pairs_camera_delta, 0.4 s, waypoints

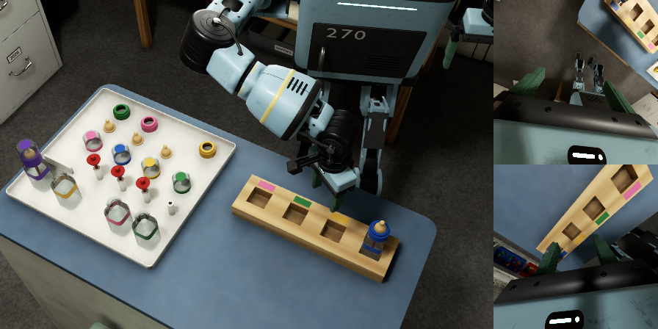R 175 66 1255, 0 60 80, -48 -71 53, 62. L 475 -207 1175, -1 59 81, -99 -10 7, 110. Base. Camera 2019, 0 -59 -81

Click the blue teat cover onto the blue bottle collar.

R: position x=-131 y=-33 z=+56 rotation rx=+0.3 ry=-5.3 rz=-6.1 | L: position x=+0 y=+0 z=+0 rotation rx=+0.0 ry=+0.0 rz=+0.0 | base forward=+0 left=+0 turn_left=+0.0
